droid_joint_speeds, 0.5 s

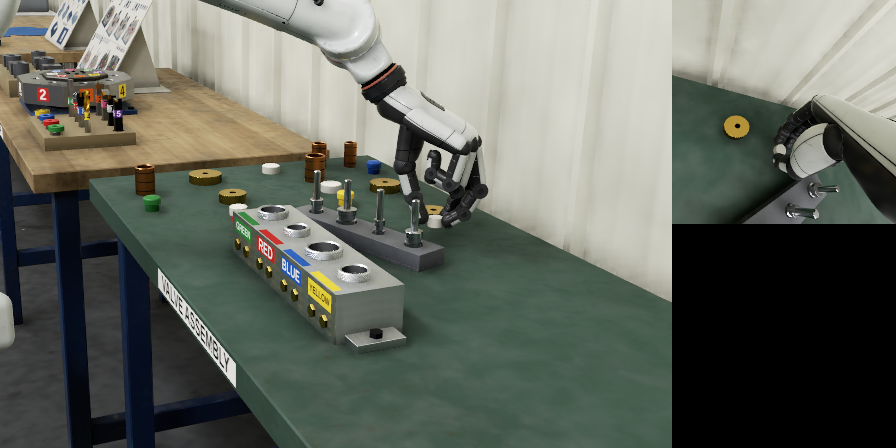R joints 38 31 78 -23 40 10, 654 -466 891, 1 0 -100, 65 -76 1, 15, tips 21 48 176, 34 84 178, 9 86 177, -15 60 81, -31 59 73. Torso joints 378. Base. Camera -371 -1202 1275, 71 64 -31, 68 -73 3

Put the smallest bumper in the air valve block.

[0.13, -0.40, 0.22, 0.14, 0.19, -0.35, 1.00, 0.002, 0.004, -0.001, -0.001, -0.002, 0.000, 0.000, -0.002, 0.000, 0.000, 0.000, 0.000, 0.001, 0.002, -0.001, 0.000, 0.000, 0.000, 0.000]
